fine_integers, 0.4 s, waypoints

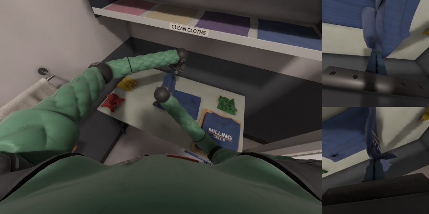R 644 -28 1040, 68 -10 -73, 36 91 21, 3. L 854 -112 1040, 29 11 -95, 36 91 21, 2. Base. Head 0 58. Camera 134 0 1663, 52 0 -85, 0 -100 0
64369,-2764,104043,5446,23244,795,306,85403,-11174,104041,5684,28073,2387,220,0,0,0,-17,10127

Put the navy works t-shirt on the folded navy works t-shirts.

59727,-15065,94448,6149,24321,4112,0,80634,-23046,94362,5995,26600,5144,0,-1,5,-2,-27,10104
